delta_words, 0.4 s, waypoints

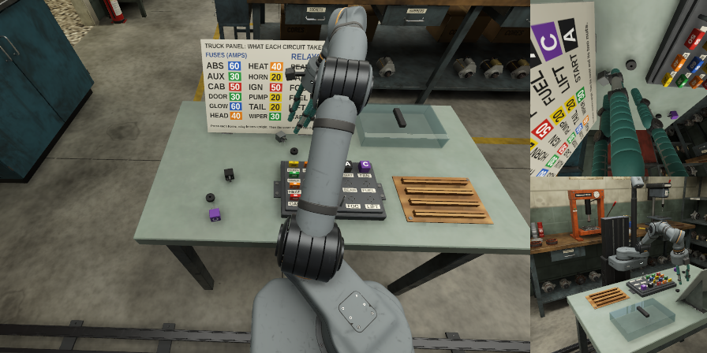R 106 542 611, -27 96 0, 72 20 -67, 46. Base. Head 2 54. Camera 646, 0 81 59, 100 0 0

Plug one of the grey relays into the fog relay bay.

R left 55 down 34 away 35 tipnear 1 cw 11 tipright 16 B500500500 E499500
